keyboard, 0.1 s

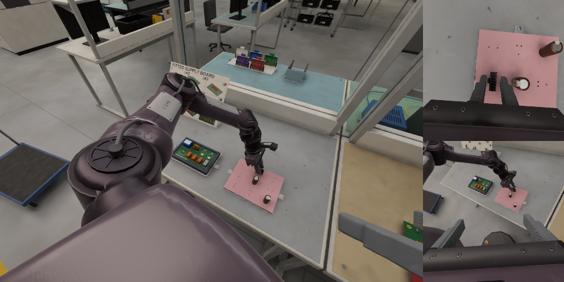R 208 209 57, -23 74 64, 97 22 9, 110. L 227 687 429, 36 91 -22, -51 0 -86, 25. Base. Camera 741, 0 75 66, 100 0 0

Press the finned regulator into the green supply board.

L> f1
